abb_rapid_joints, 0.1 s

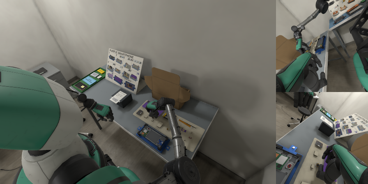R joints 58 16 -61 75 77 -65 -42, 504 62 41, -2 3 -100, 8 100 3, 9, tips 18 30 107, 18 64 108, 6 43 74, -10 40 66, -22 39 59. L joints 28 110 -63 141 128 -15 -70, 273 234 72, 6 -12 -99, -48 87 -13, 8, tips 17 -31 106, 18 -63 107, 6 -44 74, -10 -40 66, -21 -39 60. Torso joints 270. Base. Camera 124 -321 760, 45 58 -67, 70 -70 -14
T_ROB_R: MoveAbsJ [58.1,15.9,-60.8,74.7,76.8,-65.1,-42.5], vmax, fine, tool0;
T_ROB_R: g_MoveTo 9.1;
T_ROB_R: Set_thumb [17.8,29.6,106.7];
T_ROB_R: Set_index [17.9,64.4,107.9];
T_ROB_R: Set_middle [6.2,43.1,74.4];
T_ROB_R: Set_ring [-9.7,40.1,66.1];
T_ROB_R: Set_little [-21.6,39.3,59.1];
T_ROB_L: MoveAbsJ [28.2,109.9,-63.3,140.6,128.0,-15.0,-70.1], vmax, fine, tool0;
T_ROB_L: g_MoveTo 8.0;
T_ROB_L: Set_thumb [17.2,-30.7,106.0];
T_ROB_L: Set_index [17.9,-63.4,107.4];
T_ROB_L: Set_middle [6.4,-44.0,74.2];
T_ROB_L: Set_ring [-9.8,-39.9,66.4];
T_ROB_L: Set_little [-21.3,-38.8,59.6];
Set_torso [270.2];
Set_base [0.0,0.0,0.0];

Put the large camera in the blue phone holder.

T_ROB_R: MoveAbsJ [57.7,15.0,-62.3,71.5,76.8,-62.6,-44.1], vmax, fine, tool0;
T_ROB_R: g_MoveTo 9.4;
T_ROB_R: Set_thumb [17.9,29.2,106.9];
T_ROB_R: Set_index [17.8,63.8,107.6];
T_ROB_R: Set_middle [6.1,43.1,74.5];
T_ROB_R: Set_ring [-9.8,40.2,66.3];
T_ROB_R: Set_little [-21.4,39.3,59.2];
T_ROB_L: MoveAbsJ [28.3,109.9,-63.3,140.6,128.1,-15.0,-70.2], vmax, fine, tool0;
T_ROB_L: g_MoveTo 8.2;
T_ROB_L: Set_thumb [17.2,-30.3,106.5];
T_ROB_L: Set_index [17.4,-63.5,107.5];
T_ROB_L: Set_middle [6.4,-44.0,74.3];
T_ROB_L: Set_ring [-9.9,-39.9,66.5];
T_ROB_L: Set_little [-20.7,-38.7,59.1];
Set_base [0.0,-0.1,0.0];
